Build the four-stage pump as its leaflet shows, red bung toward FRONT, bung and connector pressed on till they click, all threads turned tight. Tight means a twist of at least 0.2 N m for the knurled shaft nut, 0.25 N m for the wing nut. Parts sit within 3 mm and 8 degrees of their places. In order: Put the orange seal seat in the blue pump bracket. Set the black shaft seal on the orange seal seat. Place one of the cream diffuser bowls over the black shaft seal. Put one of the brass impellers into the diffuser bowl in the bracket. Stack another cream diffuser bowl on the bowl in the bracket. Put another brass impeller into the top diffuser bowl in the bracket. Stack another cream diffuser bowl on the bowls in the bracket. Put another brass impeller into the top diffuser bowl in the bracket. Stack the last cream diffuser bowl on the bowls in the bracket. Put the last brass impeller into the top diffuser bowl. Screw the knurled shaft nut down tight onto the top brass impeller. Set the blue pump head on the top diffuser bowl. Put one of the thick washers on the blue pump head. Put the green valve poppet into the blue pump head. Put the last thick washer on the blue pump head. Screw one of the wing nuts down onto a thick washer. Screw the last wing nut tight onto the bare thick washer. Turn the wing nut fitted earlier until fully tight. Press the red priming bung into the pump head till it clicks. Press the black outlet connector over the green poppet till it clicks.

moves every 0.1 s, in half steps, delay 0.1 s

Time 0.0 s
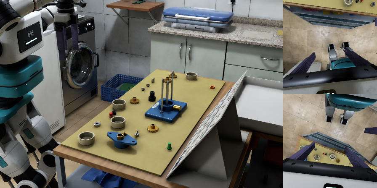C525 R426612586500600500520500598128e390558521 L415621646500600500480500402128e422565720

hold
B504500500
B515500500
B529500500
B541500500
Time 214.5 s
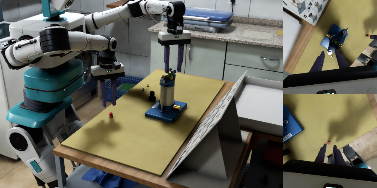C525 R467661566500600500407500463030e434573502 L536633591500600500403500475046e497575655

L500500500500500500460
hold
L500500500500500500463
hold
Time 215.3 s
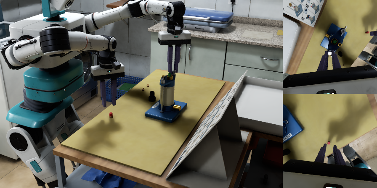C525 R467661566500600500407500463030e434573502 L536633591500600500400500490015e498576655

L500500500500608500500
L500500500500608500500
L500500500500608500500
L500500498500608500500
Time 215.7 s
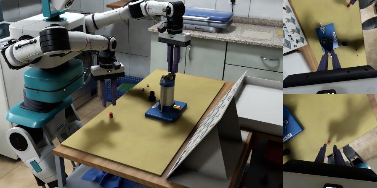C525 R467661566500600500407500463030e434573502 L535633591500600500425500567015e498578655

L500500498500608500500
L500500498500608500500
L500500498500608500500
L500500498500608500500
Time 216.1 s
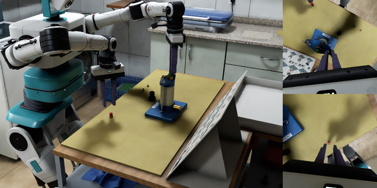C525 R467661567500600500407500463030e434573502 L535633591500600500499500600015e499579656

L500500498500608500500
L500500498500608500500
L500500498500608500500
L500500498500608500500
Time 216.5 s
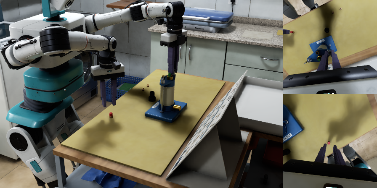C525 R467661567500600500407500463030e434573502 L535633592500600500574500568015e499581656

L500500498500608500500
L500500498500608500500
L500500498500608500500
L500500498500608500500
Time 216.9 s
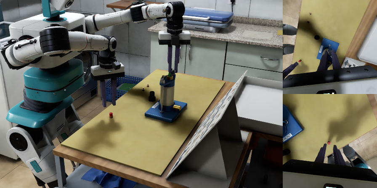C525 R467661567500600500407500463030e434573502 L536633592500600500600500491015e500582656

L500500498500608500500
L500500498500608500500
L500500498500608500500
L500500498500608500500
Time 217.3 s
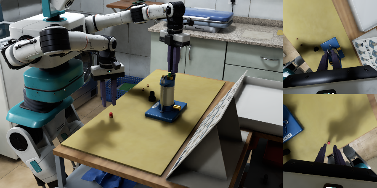C525 R467661566500600500407500463030e434573502 L536633591500600500560500420015e500584655

L500500498500608500500
L500500498500608500500
L500500498500608500500
L500500498500608500500
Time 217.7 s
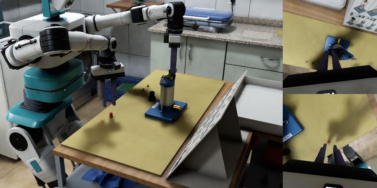C525 R467661567500600500407500463030e434573502 L536633591500600500481500402015e500584655

L500500498500600500531
L500500500500562500500
hold
hold
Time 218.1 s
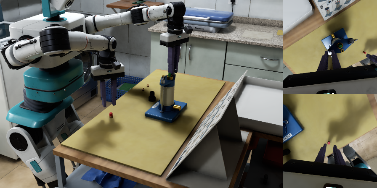C525 R467661566500600500407500463030e434573502 L536633591499600500424500435015e500585655

hold
hold
hold
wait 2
L500500500500452500500
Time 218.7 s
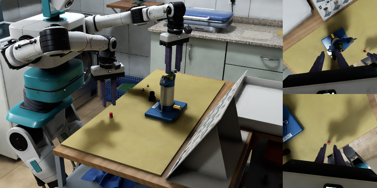C525 R467661566500600500407500463030e434573502 L536633591500600500423500436046e500585655

L500500500500406500500e498490502
L500500500500394500500
L500498500500394500500
L500500500500392500500
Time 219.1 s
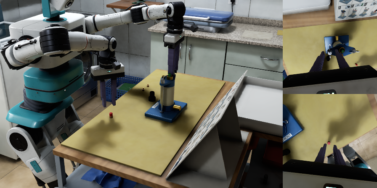C525 R467661566500600500407500463030e434573502 L536633591500600500469500405046e500584655

L500500500500392500500
L500500500500392500500
L500500500500392500500
L500500500500392500500
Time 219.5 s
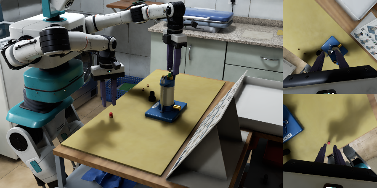C525 R467661566500600500407500463030e434573502 L536633591500600500540500408046e500583655

L500500500500392500500
L500500500500394500500
L500500500500394500500
L500500500500392500500
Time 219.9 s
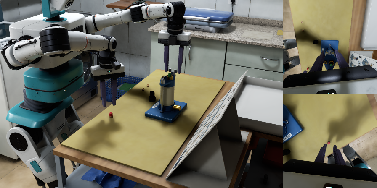C525 R467661566500600500407500463030e434573502 L536633591500600500598500478046e500582655

L500500500500392500500
L500500498500392500500
L500500498500392498500
L500500500500392498500e498488502
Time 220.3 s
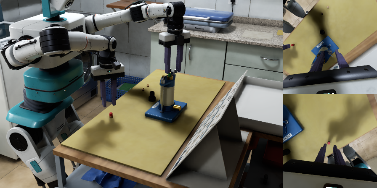C525 R467661566500600500407500463030e434573502 L536633591500600500587500549046e499581655

L500500502498392500500
L500500502500394500500
L500500500500394500500
L500500498500392500500
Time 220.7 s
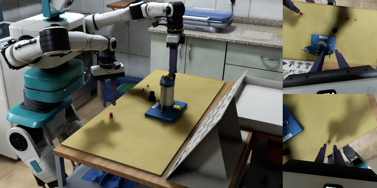C525 R467661567500600500407500463030e434573502 L536633591500600500512500599046e499580656

L500500500500392500500
L500500500500392500500
L500500500500392500500
L500500500500392500500
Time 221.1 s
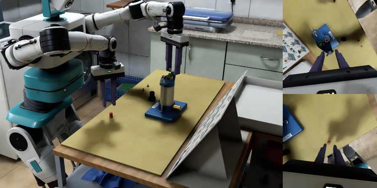C525 R467661566500600500407500463030e434573502 L536633591500600500434500575046e498578655

L500500500500394500500
L498500500500394500500
L500500500500400500500e494486500
L500498500500438500500
